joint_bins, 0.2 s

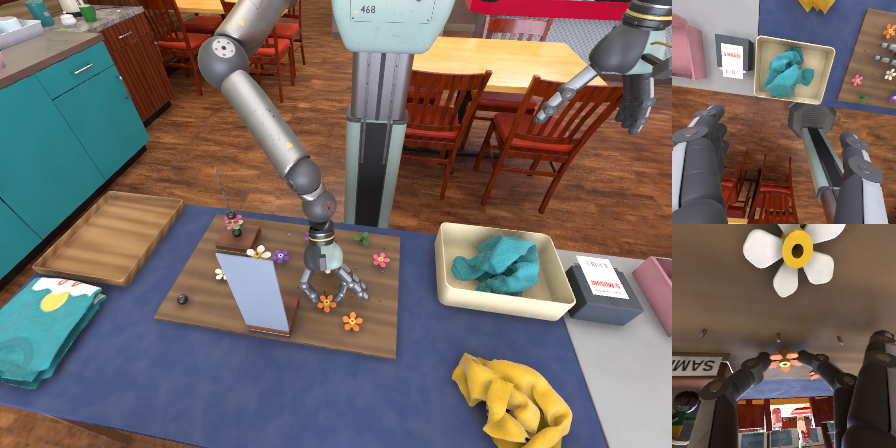R joints 70 22 -113 73 -31 -26 36, 643 -104 33, 46 10 -88, -16 99 3, 28, tips 0 -23 145, 23 96 135, 0 22 146, -23 96 135. L joints -23 137 23 115 -62 34 -127, 468 355 438, 0 0 -100, 0 -100 0, 126, tips 0 76 145, 23 -74 147, 0 -74 147, -23 -74 147. Torso joints 886. Base. Camera 1045 -38 718, -69 -7 -72, -10 99 0

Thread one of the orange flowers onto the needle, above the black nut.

128 128 128 128 128 128 128 25 128 128 128 128 127 129 128 128 128 128 126 129 128 128 128 128 128 128 128 255 128 128 128 128 128 128 128 128 128 128 128 128 128 128 128 128
